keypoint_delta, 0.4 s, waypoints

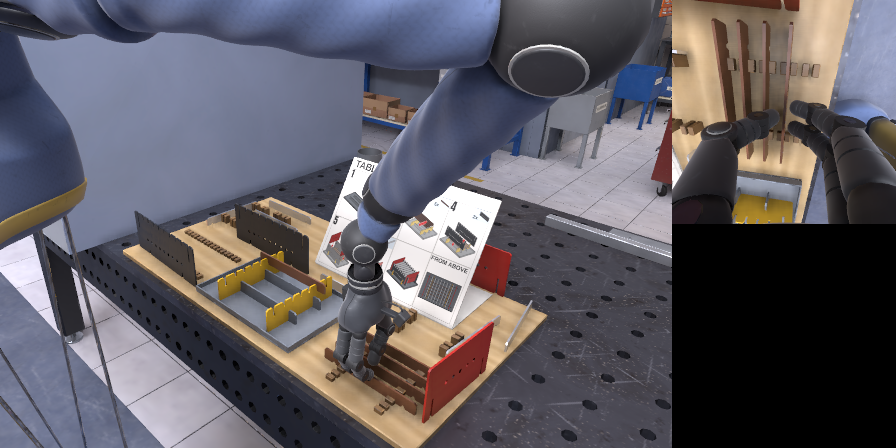R 72 653 765, 7 99 8, -67 11 -73, 12, tips 0 -18 177, 15 17 178, -15 16 179. Base. Camera 725, 1 44 90, 100 -2 0

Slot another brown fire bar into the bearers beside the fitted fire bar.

R500523501502501501496501494t500500500i500500500m500501500 B500500500
